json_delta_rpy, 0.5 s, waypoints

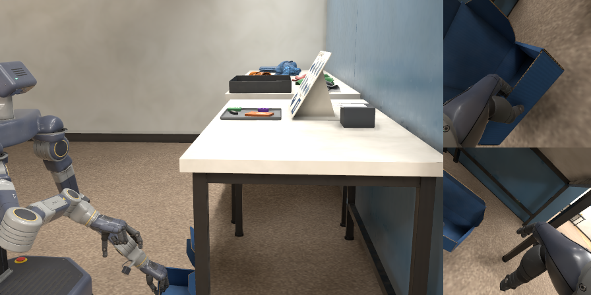R 433 -68 432, 24 5 -97, 95 20 25, 96, tips 15 -13 123, 24 106 124, 6 106 126, -10 40 66, -21 39 60. L 470 216 123, 0 20 -98, -100 0 0, 0, tips 16 -40 124, 21 -53 126, 4 -51 124, -12 -48 122, -27 -49 109. Base. Camera 937 -1506 1090, -12 97 -21, 99 12 -1

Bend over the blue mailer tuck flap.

{"right": {"position": {"x": 0.1, "y": 0.0, "z": -0.2}, "rotation": {"roll": 0.0, "pitch": 0.1, "yaw": 0.0}, "thumb": {"thumb_x": 0.1, "thumb_y": 0.0, "thumb_z": 0.0}, "index": {"index_x": -0.1, "index_y": 0.0, "index_z": 0.2}, "ring": {"ring_x": -0.1, "ring_y": 0.0, "ring_z": -0.2}, "little": {"little_x": 0.1, "little_y": -0.3, "little_z": 0.1}}, "left": {"position": {"x": 0.0, "y": 0.2, "z": -0.3}, "rotation": {"roll": 0.1, "pitch": 0.1, "yaw": 0.0}, "thumb": {"thumb_x": 3.0, "thumb_y": -35.0, "thumb_z": -19.0}, "index": {"index_x": -2.5, "index_y": 26.1, "index_z": -13.2}, "middle": {"middle_x": 0.3, "middle_y": 6.3, "middle_z": -3.9}, "ring": {"ring_x": 1.2, "ring_y": 6.0, "ring_z": -3.1}, "little": {"little_x": 0.0, "little_y": 0.0, "little_z": 1.0}}, "base": {"forward": 0.1, "left": 0.0, "turn_left": 0.0}}
